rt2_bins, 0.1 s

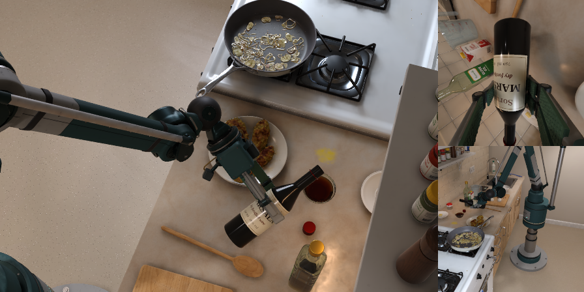R 774 -113 1010, 26 -76 -60, 28 65 -71, 72. Camera 448 -535 2349, 18 43 -89, 90 -43 -2

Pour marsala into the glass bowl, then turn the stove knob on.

0 132 129 133 129 114 127 158
